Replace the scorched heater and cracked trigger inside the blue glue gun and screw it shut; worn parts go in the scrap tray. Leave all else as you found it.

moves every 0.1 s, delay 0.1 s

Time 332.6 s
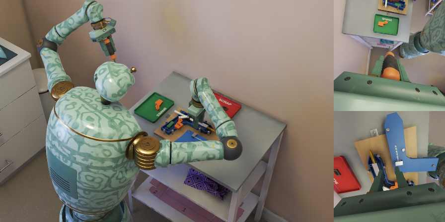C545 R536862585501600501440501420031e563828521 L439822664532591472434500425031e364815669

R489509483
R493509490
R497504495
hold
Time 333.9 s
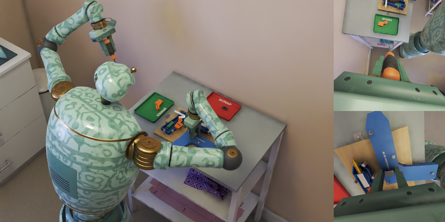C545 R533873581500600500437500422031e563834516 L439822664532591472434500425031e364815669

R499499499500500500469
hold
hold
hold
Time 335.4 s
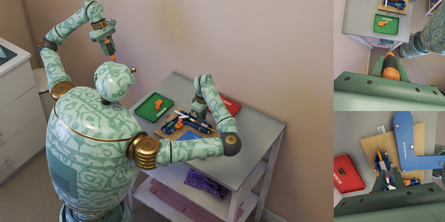C545 R543863596499600499440499420023e562827529 L439822664532591472434500425031e364815669

R503511504
hold
hold
hold
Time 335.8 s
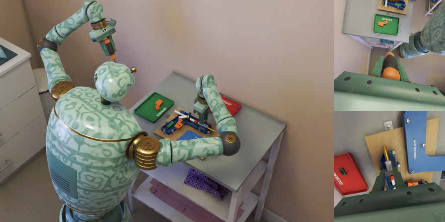C545 R544867598500600500441500419023e562829530 L439822664532591472434500425031e364815669

R499503498506500496500
R498505498511501492500
R498506498509501493500
R499506499504500497500
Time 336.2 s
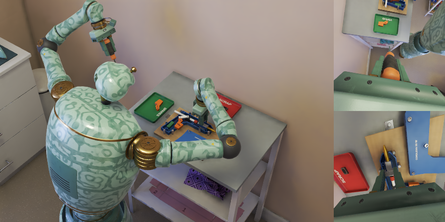C545 R544868598507599510441512420023e562832525 L439822664532591472434500425031e364815669

R500506500
hold
R499501499
hold
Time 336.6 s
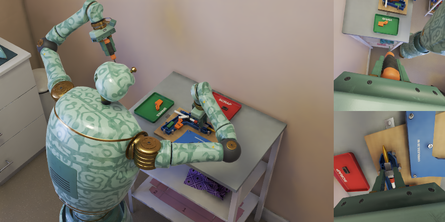C545 R544871598508599511441514420023e562833525 L439822664532591472434500425031e364815669

R500500500
hold
hold
R500499500
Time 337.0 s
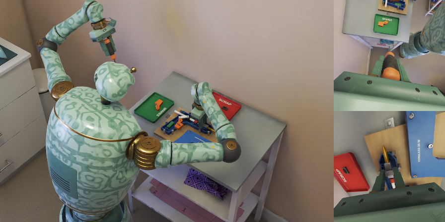C545 R544871598508599511441514420023e562833525 L439822664532591472434500425031e364815669

hold
R500500500
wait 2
R500499500498500502500
R500499500496500503500
R500500500495500503500
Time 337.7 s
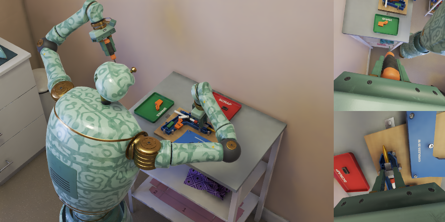C545 R544871598507599509441511420023e562833526 L439822664532591472434500425031e364815669

R499500499495500503500
R499500499496500503500
R500500499497500503500
R500500500497500502500
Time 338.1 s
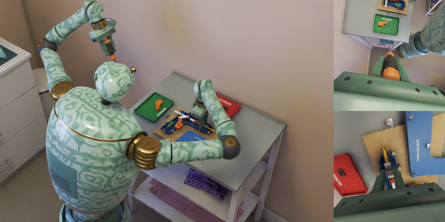C545 R544871598502600503441504420023e562832528 L439822664532591472434500425031e364815669

R500501500498500502500
R499501500499500501500
R500501499
hold
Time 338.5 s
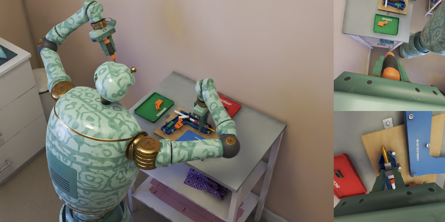C545 R544872598500600500441500420023e562832529 L439822664532591472434500425031e364815669

hold
hold
R499501499
R499502499
R500502500
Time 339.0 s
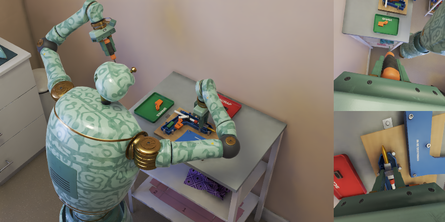C545 R544872598500600500440500420023e562832529 L439822664532591472434500425031e364815669

R500502500
R500503500
R500503499
R500502499
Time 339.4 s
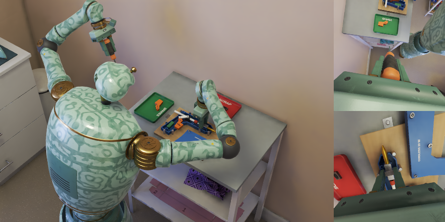C545 R544873598500600500440500420023e562833529 L439822664532591472434500425031e364815669

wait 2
R499504499
R499506499
R499509499
R500511499
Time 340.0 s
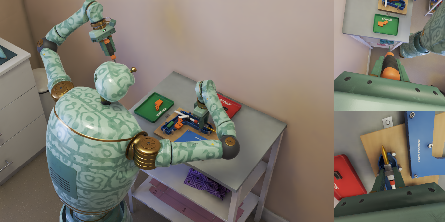C545 R544873598500600501440501420023e562833529 L439822664532591472434500425031e364815669

R500513499
R500514499
R500515499
hold
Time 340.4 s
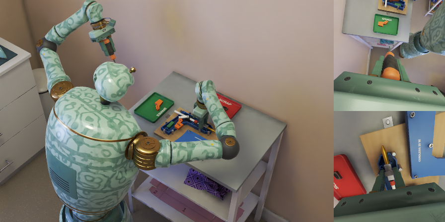C545 R544874598500600501440501420023e562833529 L438822664532591472434500425031e364815669

hold
R500510499
R500506499
R500501499
R500498499
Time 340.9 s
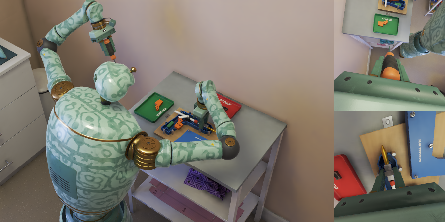C545 R544874598500600501441501420023e562833529 L439822664532591472434500425031e364815669

R500497499
hold
hold
hold
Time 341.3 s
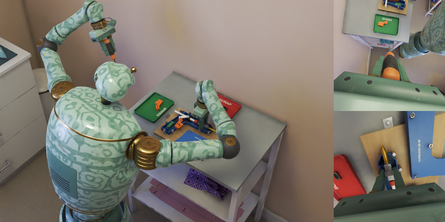C545 R544873598500600500441500420023e562833529 L439822664532591472434500425031e364815669

R499500499
R499501499
R499501499
R499501499499500500510
R499500499499500500504
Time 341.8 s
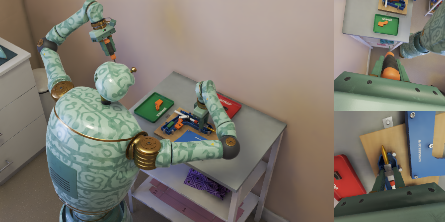C545 R544874598500600501440501420023e562833529 L439822664532591472434500425031e364815669

R499499499
R500494499
R499486500500498500500
R493476504500489500500
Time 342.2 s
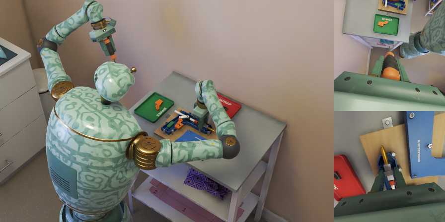C545 R544872598500600500441500419027e562831529 L439822664532591472434500425031e364815669

R484471508500478500495
R473475515500469500500
R464483519500464500500
R462493519500465500500
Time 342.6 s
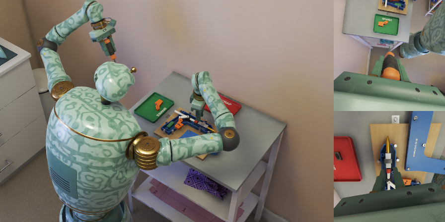C545 R536862602500600500471500404022e560823538 L439822664532591472434500425031e364815669

R466501517500469501500
R476508512500477501500
R484511507500485500500
R492508503501493500500
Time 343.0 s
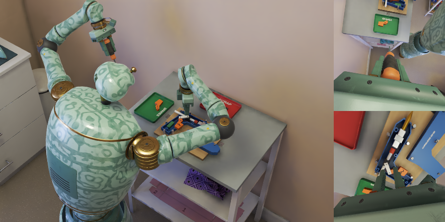C545 R523863609500600499511499401022e557823547 L439822664532591472434500425031e364815669

hold
hold
R501508500
R501516500
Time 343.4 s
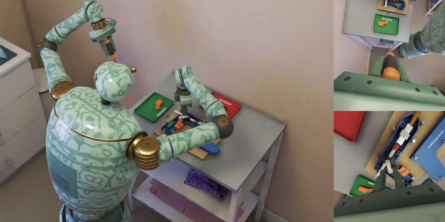C545 R522865609500600500515500401022e557824547 L439822664532591472434500425031e364815669

R501519500
R500515500
R500509499
hold
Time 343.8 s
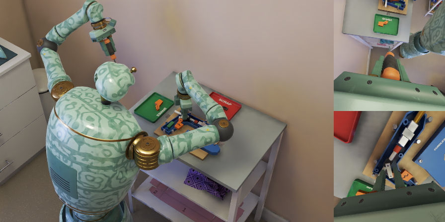C545 R523872610500600500515500401022e557828547 L439822664532591472434500425031e364815669

hold
R499499500500500500478
hold
hold
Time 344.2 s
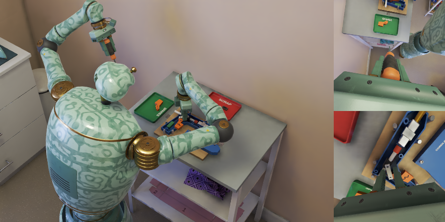C545 R523872610500600500515500401011e557828547 L439822664532591472434500425031e364815669

hold
hold
hold
R500493499
R501486497
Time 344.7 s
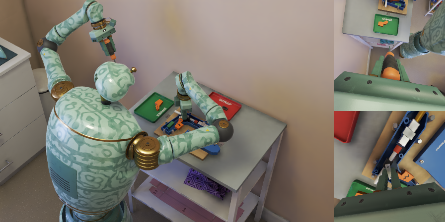C545 R523872610500600500515500401011e557828547 L439822664532591472434500425031e364815669

R504481486
R507482472
R511488459
R513495452
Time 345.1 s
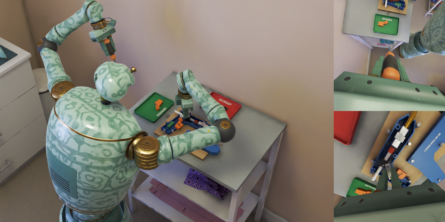C545 R525865602500600501515501401011e560824537 L439822664532590472434500425031e364815669

R513503451
R511509456
R509515466
R506518477
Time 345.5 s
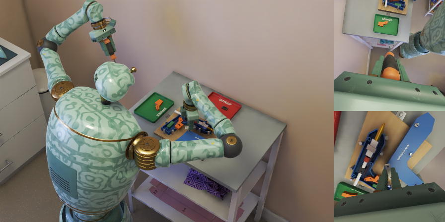C545 R530867583500600501515501401011e563826518 L439822664532590472434500425031e364815669

R503517489
R500513496
R499507499
hold
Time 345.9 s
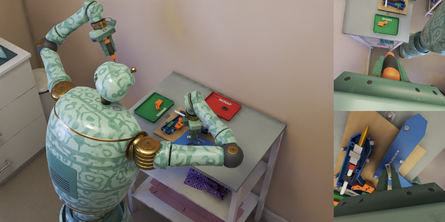C545 R531874579500600500515500401011e563829515 L439822664532591472434500425031e364815669

hold
R500500500500500500511
hold
hold
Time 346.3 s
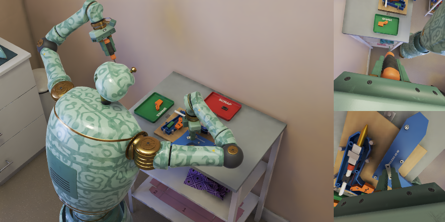C545 R531874579500600500515500401022e563829515 L439822664532591472434500425031e364815669

hold
R500497500
R500491500
R497482503500495500500
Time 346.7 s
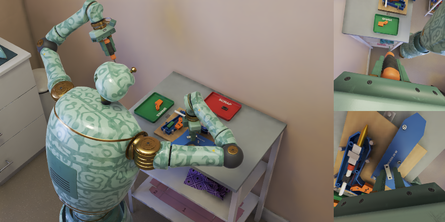C545 R531873579500600500515500401022e563828515 L439822664532591472434500425031e364815669

R492475509500485500500
R485475519500476500515
R478481528500469500500
R475490532500468500500
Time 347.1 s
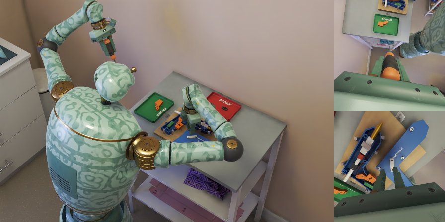C545 R527864585500600500539500408037e562822526 L439822664532591472434500425031e364815669

R476498530500471500500
R481505523500477500500
R487510516501483501500
R492510509501490501500
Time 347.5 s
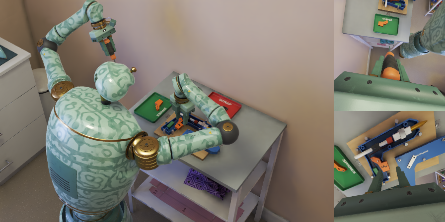C545 R518864596501600499571499430037e559821539 L439822664532591472434500425031e364815669

hold
hold
hold
R500505499500501500500
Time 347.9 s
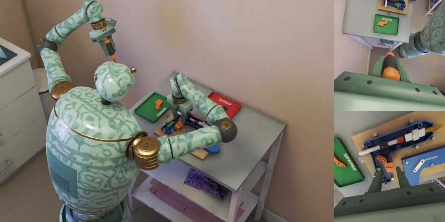C545 R517866598500600500575500434037e559821540 L439822664532591472434500425031e364815669

R499511499
R499515500500501500500
R500515500
R500513499
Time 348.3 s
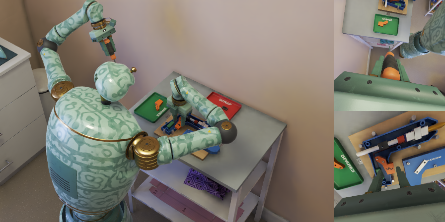C545 R516871598500600500574500433037e559825540 L439822664532591472434500425031e364815669

R500510499
hold
hold
R499500499500500500463
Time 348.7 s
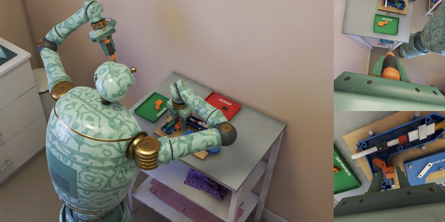C545 R517874598500600500574500433037e559826540 L439822664532591472434500425031e364815669

hold
hold
hold
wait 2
R500494500
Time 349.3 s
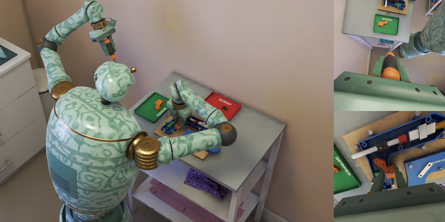C545 R516874598500600500574500433028e559826540 L439822664532591472434500425031e364815669

R500488500
R500485500
R501484501
R509482508500503500500
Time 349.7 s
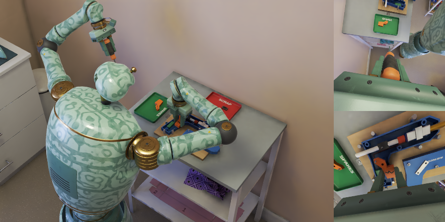C545 R517869598500600500574500433028e559823540 L439822664532591472434500425031e364815669

R519480516500506500500
R528483525500509500500
R534489530500512499500
R538495533500513499500
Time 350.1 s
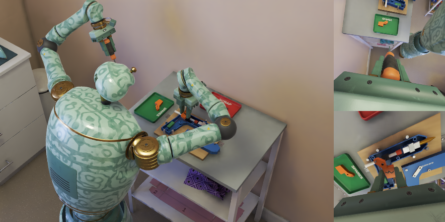C545 R527862607499600499565500424028e558818543 L439822664532591472434500425031e364815669

R539499534501513499500
R539503534501513499500
R538506534501513499500
R537511533501513499500
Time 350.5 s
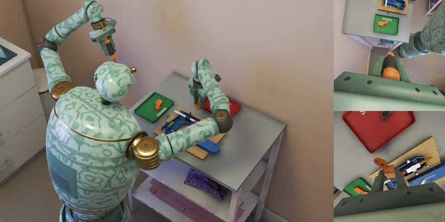C545 R543863622499600499550500413028e554817551 L439822664532591472434500425031e364815669

R536515532501512499500
R532521528500512499500
R526525523500511499500
R518526515501508499500
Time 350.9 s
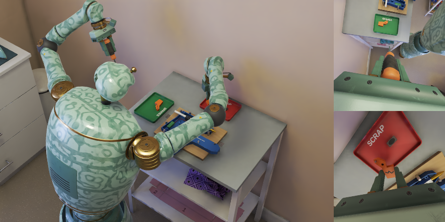C545 R557871634499600499535500406028e548821562 L439822664532591472434500425031e364815669

R511525509501505498500
R505520504
R501514501
hold
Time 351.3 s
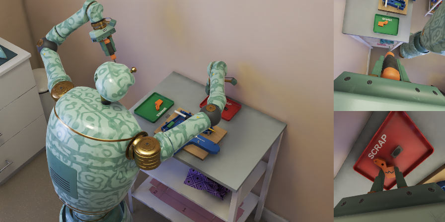C545 R560880636500600500530500405028e546826565 L439822664532591472434500425031e364815669

R499502499
hold
hold
R500502500500500501510
R500502500500500501509
